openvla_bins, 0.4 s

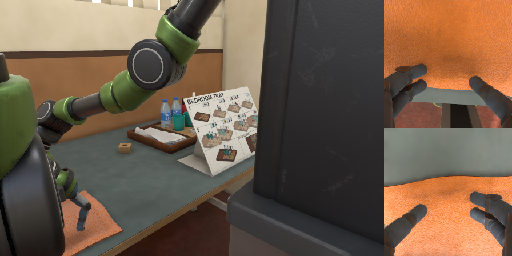R -419 198 699, 0 95 31, 73 -21 65, 55, tips 0 -36 145, 12 36 146, -12 36 146. L -293 239 572, 0 95 31, 73 -21 65, 54, tips 0 36 146, 12 -35 147, -12 -35 147. Base. Camera 448, 0 -95 -31

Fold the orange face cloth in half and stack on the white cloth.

128 134 130 128 128 128 112 128 128 128 128 128 128 128 128 128 128 134 130 128 128 128 110 128 128 128 128 128 128 128 128 128 128 128 128
